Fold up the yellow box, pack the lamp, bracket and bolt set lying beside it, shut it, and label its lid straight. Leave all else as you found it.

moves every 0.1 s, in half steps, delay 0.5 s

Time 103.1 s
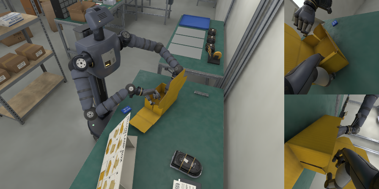C546 R532717441567543440567498574023t517519606i517570608m507544573r490540565l478539559e420716411 L560745490503600501561497580005t516459622i521440623m504439623r488437622l473436609e541688576

R448502498531506523500 L533504566503504503500
R452518491531506523500 L533504566503504503500t504474487
R465534484529506522500 L529504558503502503500
R479546481529506522500 L522504548501502501500
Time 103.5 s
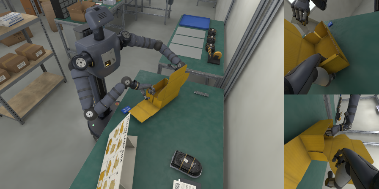C546 R521711446556565449571493570019t517523606i517570607m507544574r490540566l478539560e421713409 L566745503502600501564498577005t515460622i521442623m504439623r487438622l472438609e540685583

R490554481531506523500 L514504531t504481491i499509497m501504498r501504499
R500558483529506522500 L507504516t503485494i499507498m501502499r501503499
R507560485529506522500 L501510504t502490497i499504499m501501500r500502499
R510560487529506522500 L499520501t502493498i499503500m500501500l500499500
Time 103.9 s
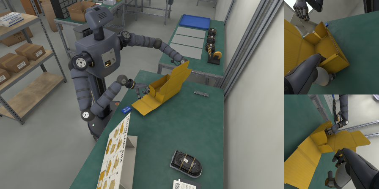C546 R509712447541584465575490565019t517523606i517570607m507544574r490540566l478539560e416712406 L573745517502600501567498574004t515460622i521442624m504440624r487439622l472439609e538684588

R513568490527504519500 L499524501t502495498i500502500m499500500r500501500
R519582493521504516500 L500526500t500496499i500499501m500498501r500501500
R518564496513502510500 Lt500496499
R510528499 Lr500501499
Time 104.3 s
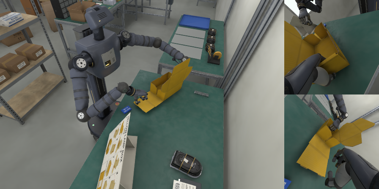C546 R505724444525596484580488559019t517523606i517570607m507544574r490540566l478539560e410714406 L576745523502600501568498573005t516460622i521441624m504439624r488439622l472439609e538683590

L501526504t500494498
Lt500493498i500498501m500499501l500499501
hold
hold
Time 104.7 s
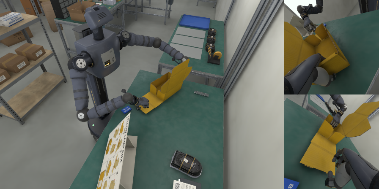C546 R507739442511599504584489554019t517523606i517570607m507544574r490540566l478539560e410717409 L575745523503600501568498573007t516463623i521443623m504440624r488440622l472438609e538684589

Lt500494498r500499500l500501500
R504498501
R503498503
Ll500501500
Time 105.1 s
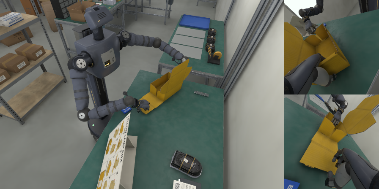C546 R507742442509599505584489554019t517523606i517570607m507544574r490540566l478539560e410718410 L575745522503600501568498573007t515464624i521444623m504440624r487441621l472437609e538684589

R504502499 Lt500493498i500498501
hold
Ll500501500
R497516508501504501500
R486536520500506500500 L501530504e503504492
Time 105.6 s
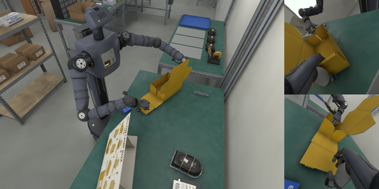C546 R507742443510599505584489554019t517523606i517570607m507544574r490540566l478539560e410718410 L575745522503600501568498573007t515464624i521444623m504440624r487440621l472438609e538684589

R484544521499506501500 L501532504e503504492
R491540517499506501500 L503534506
R504526516 L501536504
R517512517 L499536501
R520512517501500501500 L497534500
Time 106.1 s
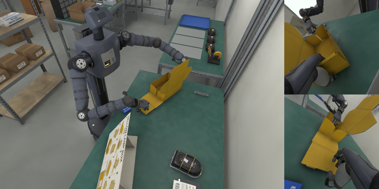C546 R506744444509599506585489552019t517523606i517570607m507544574r490540566l478539560e409718410 L575745522503600501568498573007t515464624i521444623m504440624r487440621l472439609e538684589

Rt502501500 L496534499
R513510510504500499500t502505499i500497499m500500499r500500499l501500499 L496534496
R511504509506500494500t502509498i501494498m500500497r500500497l501500497 Ll501501500
R510496507506500492500t502512497i501491497 Lt501491498
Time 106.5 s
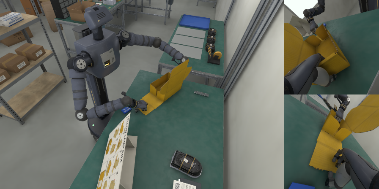C546 R504750447510599504586489549020t515522606i517570607m507544574r490540566l478539560e405721413 L575745522504600501568497573007t515464624i521445623m504441624r487440621l472439609e538683589

R511492506507500490500i501494498m500500497r500500497
R513486507509500489500t503504499i499506502m500500503r500500502l500500502 L497534500
R513480510507500487500t504505499r500500502l500500502 Lt500491498i500495502
R514476512507500487500t504505498 Lt500492498
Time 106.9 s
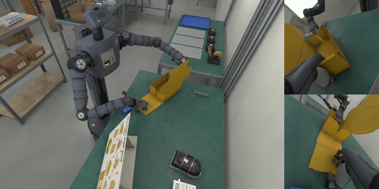C546 R504749448510599505587489549022t515520607i517569607m507544573r490540566l479539559e406722414 L575745522504600501568497574008t515467624i521446623m505442623r487440621l472439609e538683589

R517472514509500489500t504507497r500500501l500500501 Lt500493498i500494502m500496501r500499500
R522466520509500489500t504508495r500500501
R529458527507500490500t503508494 Lt500494499
R540454539t504510494 L499532501t500493498
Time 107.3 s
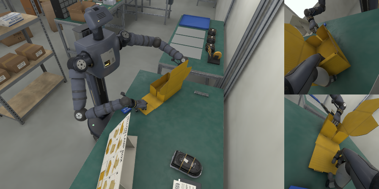C546 R504747448517598509585481548020t515520608i518565606m507544572r490540564l479539558e403722414 L575745522504600500568497574008t515467625i521446622m505442623r487440621l472440609e538683590

R553454552501500501500t503510496 L500532503t501490497i500495502m500498501
R563468562500500506500t503510497 L501530501t501489497
R565488562497500508500 L503530503
R557504553496500510500t503502501 L501528504t501487497i500497501m500500501
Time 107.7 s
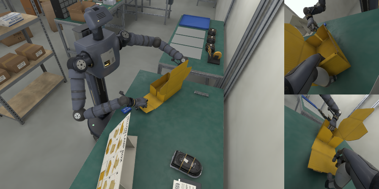C546 R506740449525596513583472547023t516519608i517570607m507544574r490540566l479539559e401722414 L575745522504600500568497574010t515468625i521446622m505440623r487439621l472440609e538683590

R545510540t502497504 L503528506i500498501
R521500516499502501500t501495504
R490482487499502504500t500495503 L503526509
R469470466496498507500t499493504i500502500 L504526507t501490497i500498501
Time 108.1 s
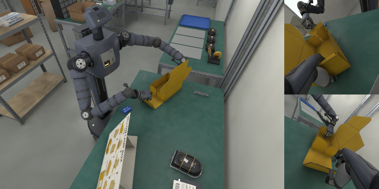C546 R515728458524596513583472548012t517530601i517570607m507544574r490540566l479539560e414721415 L575745522503600500568498574011t515468625i521445623m505439623r487439621l472440609e538683590

R461458457496496507500i500499500 L504526507t501492497i500498501m500500501
R450462451493492510500t498488503i499508500 Lt500493498i500497501m499499501
R439474442490488513500t497491500i499504500 Lt500494498r500499500
R432490435490484515500t497493501i498508502
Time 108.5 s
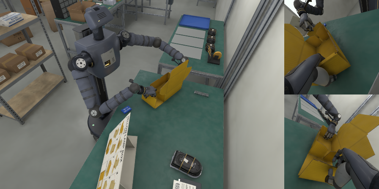C546 R521728464520597511585477548014t519528604i517570607m507544574r490540566l479539560e426721419 L575745522503600500568498573010t515466625i521444623m505439624r487439621l473440609e538683590

R429502432488484517500t498495505i499507507e447474462 Lt501493498i500498501m500499501
R430516434488484517500t499494508i499511512 Lt501492498
R433534439488484517500t500493512i500509514 Lt501491498
R439554451488484517500t500496508i500506509
